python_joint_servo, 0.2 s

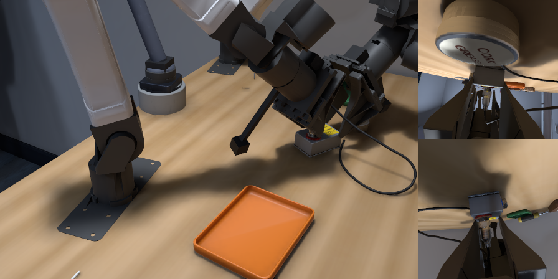R joints 33 -11 144 -1 73 -14, 320 -81 47, 43 64 -64, -82 57 1, 35. L joints 34 44 72 70 37 -100, 358 -35 32, -50 -62 -61, 76 -65 4, 44. Camera 374 -735 409, -29 80 -52, 94 34 0
right.servo_j([0.582, -0.193, 2.518, -0.015, 1.268, -0.246])
right.gripper.move(0.035)
left.servo_j([0.598, 0.761, 1.261, 1.224, 0.654, -1.752])
left.gripper.move(0.044)

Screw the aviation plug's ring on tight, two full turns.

right.servo_j([0.461, -0.053, 2.354, 0.222, 0.918, -0.687])
left.gripper.move(0.034)
